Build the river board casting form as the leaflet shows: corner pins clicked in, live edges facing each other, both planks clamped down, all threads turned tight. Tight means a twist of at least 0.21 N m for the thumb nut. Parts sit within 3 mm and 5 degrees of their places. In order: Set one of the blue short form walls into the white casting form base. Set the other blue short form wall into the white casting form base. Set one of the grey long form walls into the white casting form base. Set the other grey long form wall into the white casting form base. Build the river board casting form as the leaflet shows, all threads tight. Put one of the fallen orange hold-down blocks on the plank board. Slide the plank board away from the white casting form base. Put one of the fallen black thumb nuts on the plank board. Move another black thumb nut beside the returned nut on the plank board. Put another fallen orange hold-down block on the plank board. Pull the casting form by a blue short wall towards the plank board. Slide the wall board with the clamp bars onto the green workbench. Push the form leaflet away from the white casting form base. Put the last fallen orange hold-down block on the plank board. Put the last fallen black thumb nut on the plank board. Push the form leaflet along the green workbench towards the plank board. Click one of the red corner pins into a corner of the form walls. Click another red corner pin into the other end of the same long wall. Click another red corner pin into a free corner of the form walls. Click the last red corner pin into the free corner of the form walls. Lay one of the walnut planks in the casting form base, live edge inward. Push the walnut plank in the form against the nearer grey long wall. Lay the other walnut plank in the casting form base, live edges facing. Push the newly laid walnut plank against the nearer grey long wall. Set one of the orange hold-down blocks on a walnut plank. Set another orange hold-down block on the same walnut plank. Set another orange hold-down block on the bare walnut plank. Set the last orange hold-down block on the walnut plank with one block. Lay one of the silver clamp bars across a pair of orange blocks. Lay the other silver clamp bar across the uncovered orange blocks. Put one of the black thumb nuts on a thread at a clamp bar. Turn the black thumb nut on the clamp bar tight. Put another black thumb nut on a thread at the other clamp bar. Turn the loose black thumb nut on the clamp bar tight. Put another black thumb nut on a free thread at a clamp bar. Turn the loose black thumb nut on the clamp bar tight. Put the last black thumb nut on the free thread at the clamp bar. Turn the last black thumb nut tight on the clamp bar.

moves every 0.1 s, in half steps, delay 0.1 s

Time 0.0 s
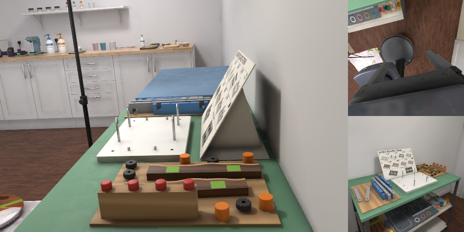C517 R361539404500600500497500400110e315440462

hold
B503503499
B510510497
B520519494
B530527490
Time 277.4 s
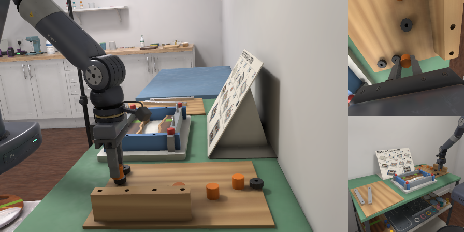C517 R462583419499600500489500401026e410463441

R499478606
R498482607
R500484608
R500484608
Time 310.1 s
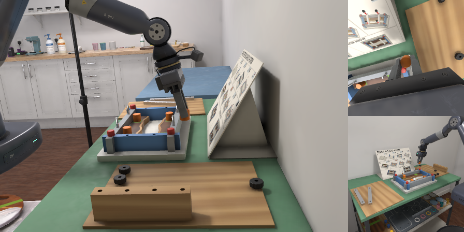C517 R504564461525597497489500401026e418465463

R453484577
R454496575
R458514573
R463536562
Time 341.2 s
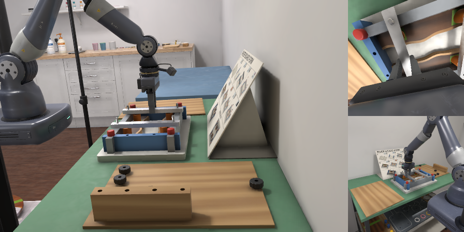C517 R478579525499600500489500401023e419459527

R498502504
R496502503
hold
R496502503500500500500
hold
R498502504500500500518
hold
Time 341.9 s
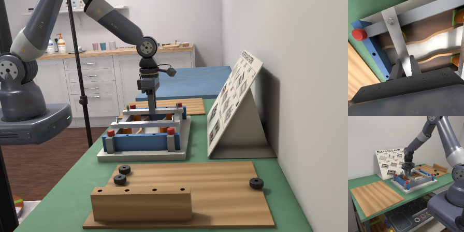C517 R478580525500600500489500401023e419459527

hold
R497500501
R497498501
R497486501
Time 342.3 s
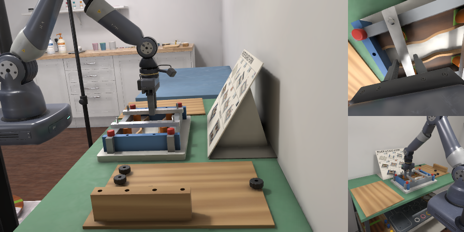C517 R478580525500600500489500401041e419460527

R497474501
R498462495500498500500
R495458484500496500500
R490466459500490500500
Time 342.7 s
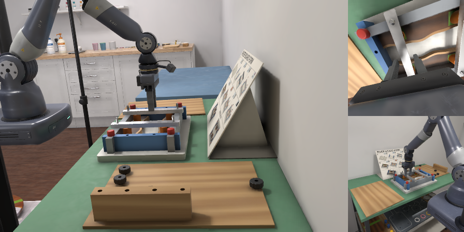C517 R478575525500600500489500401041e416457527

R485482434500484500500
R483498412500482500500
R480508404498480499500
R479512401498478499500
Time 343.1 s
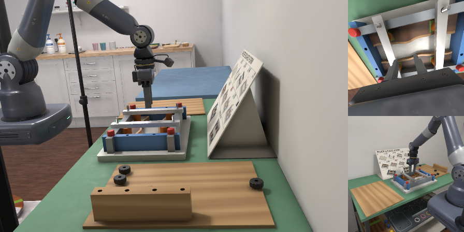C517 R475571511500600500500500400041e412455520

R479512401498476499500
R480512399500478500500
R481510402499478502500
R480510399497478501500
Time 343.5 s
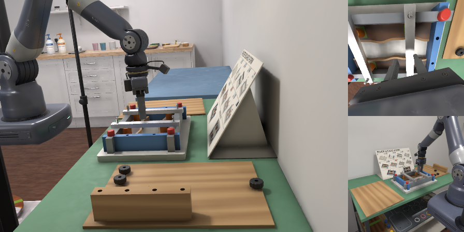C517 R471574488500600501517501401041e412456510

R479512401498478499500
R480510399498478499500
R480510399498478499500
R481512402498478499500
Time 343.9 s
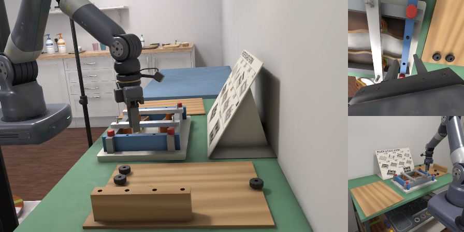C517 R467576466500600500533500406041e412460499

R480516404499478502500
R483522417499480502500
R486530432498484499500
R490530459498490499500
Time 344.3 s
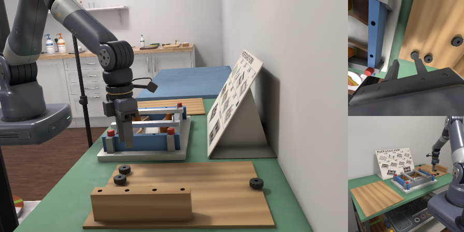C517 R463580445499600501548501412041e412466487

R495524484
R497514496
R498506499
hold
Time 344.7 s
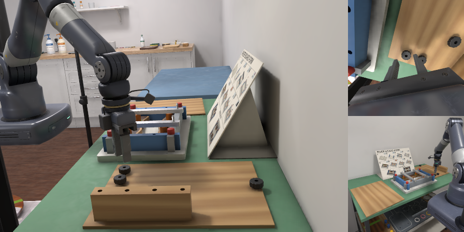C517 R462585439500600500552501415041e414471482

hold
hold
R498508504
R498520504
R498532504
